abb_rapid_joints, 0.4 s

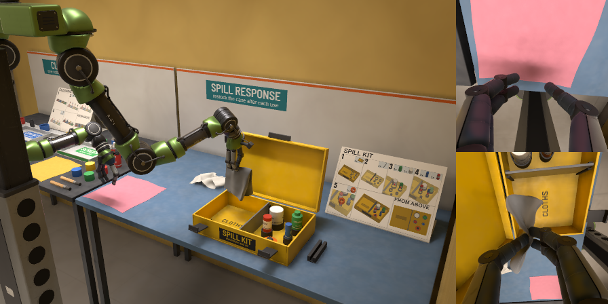R joints 34 20 93 22 -79 147, 560 -499 1058, 0 0 -100, -100 -1 0, 0, tips 0 -11 144, 12 3 146, -12 3 146. L joints -15 -11 108 38 -86 106, 380 71 927, 0 0 -100, 0 -100 0, 40, tips 0 29 145, 12 -28 146, -12 -28 147. Torso joints 782. Base. Camera -718 -1299 1736, 78 51 -38, 54 -84 -1
T_ROB_R: MoveAbsJ [34.4,20.0,92.9,22.2,-79.4,147.4], vmax, fine, tool0;
T_ROB_R: g_MoveTo 0.0;
T_ROB_R: Set_thumb [0.0,-11.4,144.3];
T_ROB_R: Set_index [11.5,2.6,145.6];
T_ROB_R: Set_middle [-11.5,3.4,146.2];
T_ROB_L: MoveAbsJ [-14.9,-11.3,108.0,38.4,-85.7,105.8], vmax, fine, tool0;
T_ROB_L: g_MoveTo 40.2;
T_ROB_L: Set_thumb [0.0,29.1,145.3];
T_ROB_L: Set_index [11.5,-28.1,146.3];
T_ROB_L: Set_middle [-11.5,-28.2,146.7];
Set_torso [781.8];
Set_base [0.0,0.0,0.0];

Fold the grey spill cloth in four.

T_ROB_R: MoveAbsJ [35.2,23.0,83.3,23.1,-73.2,144.2], vmax, fine, tool0;
T_ROB_R: Set_thumb [0.0,8.2,134.7];
T_ROB_R: Set_index [11.5,-11.0,138.7];
T_ROB_R: Set_middle [-11.5,-12.4,138.4];
T_ROB_L: g_MoveTo 40.1;
T_ROB_L: Set_thumb [0.0,29.4,145.4];
T_ROB_L: Set_index [11.5,-29.1,146.5];
T_ROB_L: Set_middle [-11.5,-29.1,146.7];
Set_base [0.0,0.1,0.0];
